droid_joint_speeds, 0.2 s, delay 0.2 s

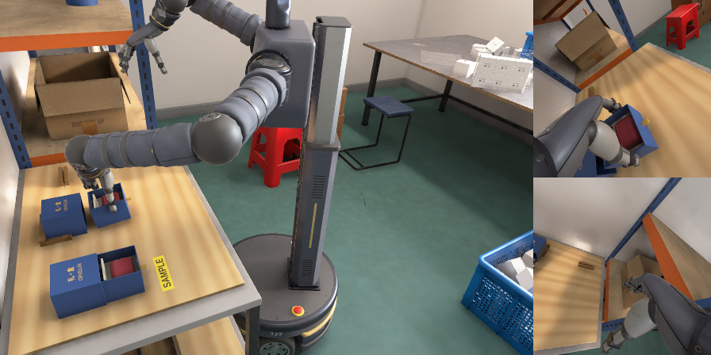R joints 114 14 -83 111 -101 98 -84, 440 40 313, 0 0 -100, 100 0 0, 96, tips 15 -12 123, 21 106 124, 4 106 125, -13 107 122, -28 104 102. L joints 94 77 -109 95 125 -56 -60, 470 358 74, -8 -4 -100, -43 90 0, 80, tips 15 1 125, 23 -94 126, 7 -94 125, -10 -43 56, -22 -42 51. Torso joints 670. Base. Camera 82 1177 676, -1 -84 -54, -100 -1 4

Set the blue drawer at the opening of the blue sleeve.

[0.00, -0.01, 0.00, 0.00, 0.00, 0.00, 0.00, 0.00, 0.000, 0.000, 0.000, 0.000, 0.000, 0.000, 0.000, 0.000, 0.000, 0.000, 0.000, 0.000, 0.000, 0.000, 0.000, 0.00, 0.00, 0.01, -0.01, 0.01, -0.01, -0.02, 0.32, 0.000, 0.000, 0.000, 0.000, 0.000, 0.000, 0.000, 0.000, 0.000, 0.000, 0.000, 0.000, 0.000, 0.000, 0.000, 0.000, 0.000, 0.000, 0.00]
